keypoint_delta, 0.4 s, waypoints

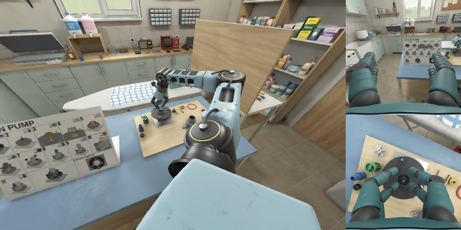R -90 454 603, -22 95 21, 72 1 70, 20, tips 19 -18 131, 19 18 131, -19 18 131, -19 -18 131. L -440 222 -281, -44 7 89, 90 6 44, 112, tips 19 66 131, 19 -66 131, -19 -66 131, -19 66 131. Base. Head -65 42. Camera 1423, 0 67 74, 100 0 0

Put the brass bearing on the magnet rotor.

R500496500496500497502500504t500497501i500502501m500502501r500498501 L500500500500500501500500501 B500500501 E501500
